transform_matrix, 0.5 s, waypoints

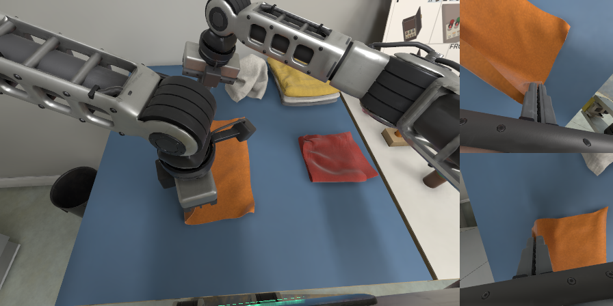R 548 27 181, 16 32 -93, 4 -95 -32, 2. L 293 38 180, 11 4 -99, -97 -21 -11, 2. Base. Head -5 55. Camera 112 -6 547, 57 -5 -82, -9 -100 0
right matrix: 0.986 0.038 0.160 0.548 -0.015 -0.947 0.320 0.027 0.163 -0.318 -0.934 0.181; gripper: 0.002
left matrix: 0.211 -0.972 0.108 0.293 -0.977 -0.208 0.042 0.038 -0.019 -0.115 -0.993 0.180; gripper: 0.002
base: 0.000 0.000 0.000
head: -0.088 0.959

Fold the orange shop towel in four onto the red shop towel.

right matrix: 0.990 0.038 0.137 0.548 -0.013 -0.936 0.352 -0.008 0.142 -0.350 -0.926 0.150; gripper: 0.005
left matrix: 0.266 -0.958 0.110 0.292 -0.958 -0.250 0.143 0.003 -0.110 -0.143 -0.984 0.149; gripper: 0.000
